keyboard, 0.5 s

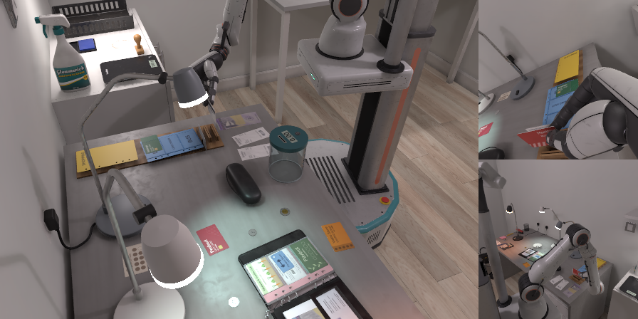R -108 703 1099, 25 43 -87, -97 13 -22, 0, tips 21 58 176, 23 74 178, 9 63 89, -14 60 80, -31 59 72. Base. Camera 809, 0 66 75, 100 1 0

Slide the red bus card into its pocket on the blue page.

> a34 f7 w17 i10 q3 l24 thumb 0 -1 0 middle 0 1 -1 ring -1 1 -1
